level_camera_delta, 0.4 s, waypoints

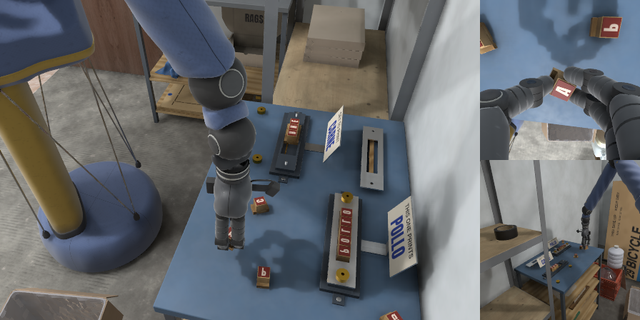R -17 686 487, -1 100 0, -14 0 -99, 14, tips 0 -19 176, 15 14 177, -15 22 179. Base. Camera 761, -1 70 71, 100 1 0

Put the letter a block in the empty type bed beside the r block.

R531461564500533501486t500509496i500498499m500488496 B500500500
